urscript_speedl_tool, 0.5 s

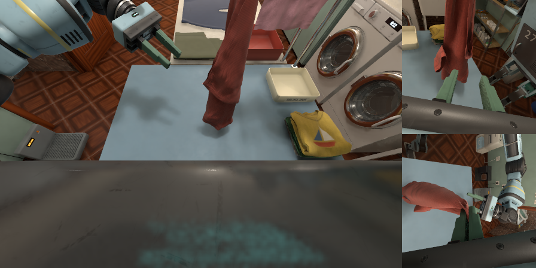R 74 49 321, -67 71 -20, -69 -70 -18, 3. L -78 220 336, 76 49 -43, -50 0 -87, 39. Base. Head 0 63. Camera 1316, 0 89 45, 100 0 0

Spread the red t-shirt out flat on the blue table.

speedl(in_tool([0.000, 0.000, 0.000, 0.00, 0.00, 0.00]), a=5) # right
rq_move(255) # right
speedl(in_tool([0.039, -0.001, 0.101, 0.00, 0.03, 0.00]), a=5) # left
rq_move(181) # left
set_base([0.000, 0.000, 0.000])
set_head([0.00, 0.00])
